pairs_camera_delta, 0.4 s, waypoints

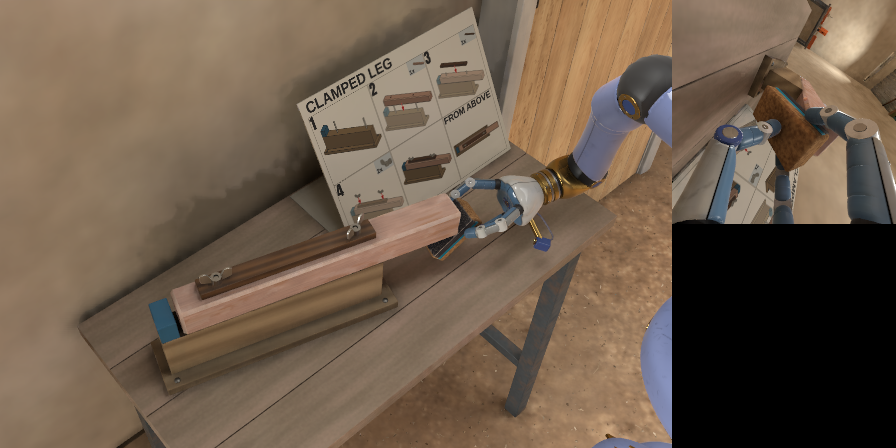R 217 0 1388, -91 39 -16, -13 -60 -79, 41, tips 0 -13 145, 33 16 145, -32 16 146. Base. Camera 1153, -1 -65 -76

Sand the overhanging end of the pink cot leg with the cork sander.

position x=+16 y=-14 z=-13 rotation rx=-0.1 ry=+0.0 rz=+0.2 grip=-15 thumb thumb_x=+0 thumb_y=+4 thumb_z=-2 index index_x=-40 index_y=-7 index_z=-18 middle middle_x=+40 middle_y=-7 middle_z=-20
